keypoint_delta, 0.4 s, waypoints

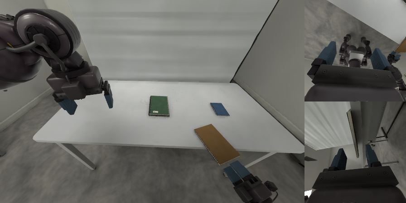R 339 496 134, -32 4 95, 2 100 -3, 52. L -179 206 218, 0 100 0, 97 0 24, 94. Camera 504, 0 67 75, 100 0 0

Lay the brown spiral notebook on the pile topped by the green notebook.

R510510542503491497501491503 L500501500500500500500500500
